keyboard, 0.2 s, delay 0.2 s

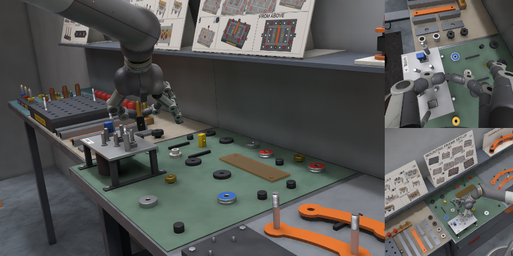R -156 251 1054, -14 80 58, 97 -1 25, 12, tips 0 -20 159, 30 95 176, 0 15 161, -30 95 176. Base. Camera 388, -2 27 96, 100 9 0

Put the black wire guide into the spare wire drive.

> a17 f1 s8 q6 x12
